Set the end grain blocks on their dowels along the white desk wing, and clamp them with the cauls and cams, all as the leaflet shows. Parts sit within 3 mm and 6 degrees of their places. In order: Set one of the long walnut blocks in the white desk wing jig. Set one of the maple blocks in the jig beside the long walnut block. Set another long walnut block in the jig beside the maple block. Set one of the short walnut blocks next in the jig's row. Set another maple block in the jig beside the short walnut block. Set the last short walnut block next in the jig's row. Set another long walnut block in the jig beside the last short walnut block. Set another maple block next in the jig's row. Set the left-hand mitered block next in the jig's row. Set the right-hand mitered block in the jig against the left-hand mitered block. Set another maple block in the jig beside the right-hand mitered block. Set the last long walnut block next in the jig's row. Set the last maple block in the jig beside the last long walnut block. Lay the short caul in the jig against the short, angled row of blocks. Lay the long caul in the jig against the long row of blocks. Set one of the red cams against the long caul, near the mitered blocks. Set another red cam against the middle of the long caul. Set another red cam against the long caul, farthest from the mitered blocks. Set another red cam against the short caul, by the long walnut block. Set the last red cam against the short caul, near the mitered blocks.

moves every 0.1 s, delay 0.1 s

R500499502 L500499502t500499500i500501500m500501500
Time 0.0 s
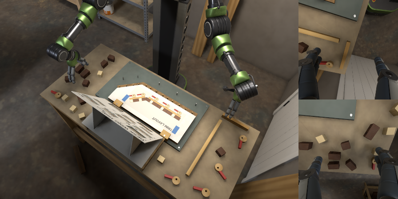C558 R395737448500600500455500410126t500425646i512574647m488574647e430651502 L611737390500600500544500590126t500575645i512426647m488426647e582663457

R494495494494498504500 L498498498498501500500t500491500i500509500m500509500
R484487482485494509500 L496496493494502499500t500488500i500512500m500512500
R478477482480486514500 L487494489489502498500t500489500i500511500m500511500
R476467491479476518500 L476491489486501498500t500489500i500511500m500511500
R479460507482468520500 L466489489484500499500t500489500i500511500m500511500
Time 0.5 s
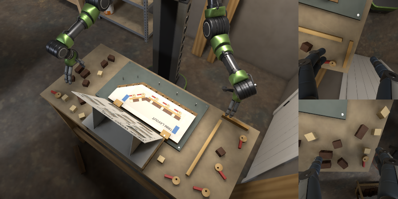C558 R390733443492599486463484408126t500425646i512574647m488574647e433656505 L609736387501600494546505589108t500563646i512438647m488438647e581665458

R485454533491459521500 L451484488480497501500t500489500i500511500m500511500
R492450561502451522500 L437479487476495502500t500489500i500511500m500511500
R505455589513449519500 L421473487474491506500t500489500i500511500m500511500
R518466610521452514500 L410468489473488510500t500489500i500511500m500511500
R533479622525459506500 L401465495475483517500t500489500i500511500m500511500
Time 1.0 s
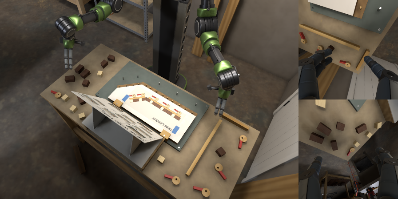C558 R386716460480594472524477406126t500425646i512574647m488574647e446674527 L588729381501594466540531586075t500547646i512455647m488455647e573673470

R545490626525465499500 L393465501479479523500t500489500i500511500m500511500
R555496625523471492500 L386467513486474529500t500494499i500505499m500505499
R561500621521474487500 L380470524495471533500t500498500i500502500m500502500
R554501604517473487500 L379475541506471535500t500494499i500505499m500505499
R542501584512470490500 L380480555516472535500t500484496i500512498m500512498
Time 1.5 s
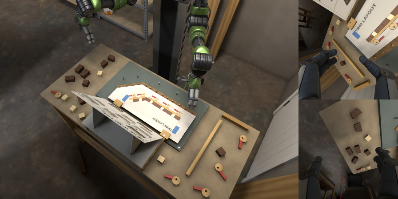C558 R404713506493599493563499423126t500425646i512574647m488574647e467683559 L545716383488582444499556583054t500536645i512465646m488465646e565678483

R526501559507470495500 L386485571524476532500t500497500i500502500m500502500
R515500540503472498500 L392488582530481527500t500503501
R508500524501480499500 L402490590533486519500t500508502
R504500513501488500500 L410490594534491512500
R502500506500494500500 L422493594533496505500
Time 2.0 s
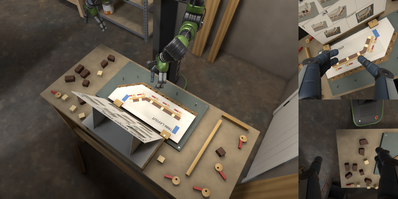C558 R413713526500600500586500449126t500425646i512574647m488574647e484681578 L503711411472589465458521588048t500533645i512468646m488468646e559680491

L431496592530500499500
L441499588526503494500
L447501583522504490500
L451503577518505488500
L452503571515504487500
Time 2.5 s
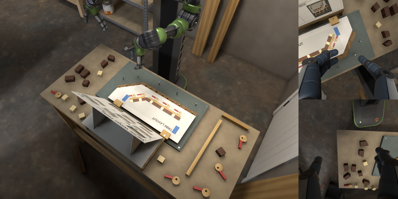C558 R413713527500600500588500452126t500425646i512574647m488574647e486680579 L478710445476597498458491590049t500534645i512467646m488467646e553680494

L443503563511499490500
L432501554508493495500
L421501549506489498500
L416500545505486501500
L414500544505485501500
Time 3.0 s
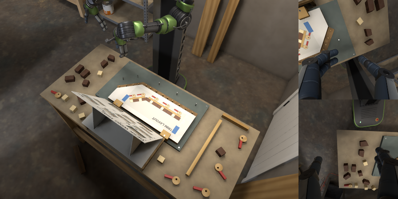C558 R413713527500600500588500452126t500425646i512574647m488574647e486680579 L454711468486599510452484587049t500534645i512467646m488467646e542678494

L413499544505485502500
L413499544504484502500
L414499544504484502500
L418499542504484502500
L423499539504485502500
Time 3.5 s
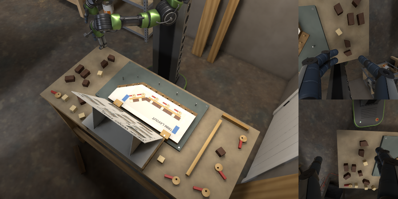C558 R413713527500600500588500452126t500425646i512574647m488574647e486680579 L421711485484598514436479574049t500534645i512467646m488467646e524670495

L434499533504485502500
L447499526504486501500
L463499518503488501500
L477499511502492501500
L488499505501495501500
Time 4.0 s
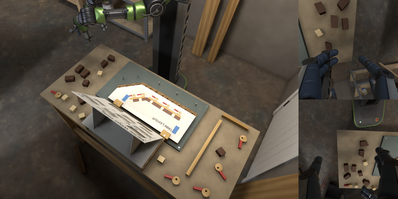C558 R413713527500600500588500452126t500425646i512574647m488574647e486680579 L398711496481597516424475560049t500534645i512467646m488467646e507659497

hold
hold
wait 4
L502498500
R503498501 L503498501
hold
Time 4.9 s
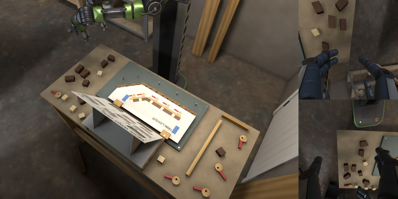C558 R413713527500600500588500452126t500425646i512574647m488574647e486680579 L396711497480597516423474558049t500534645i512467646m488467646e505658498

hold
hold
L502499500
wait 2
B502500500
B511502500
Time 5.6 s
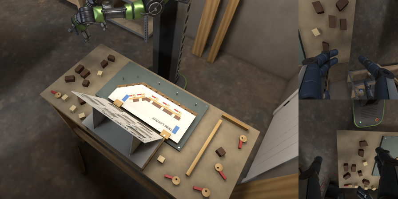C558 R413713527500600500588500452126t500425646i512574647m488574647e486680580 L396711497480597516423474558049t500534645i512467646m488467646e505658498

B525505500
B537507500
B543508500
B543508500
B537507500
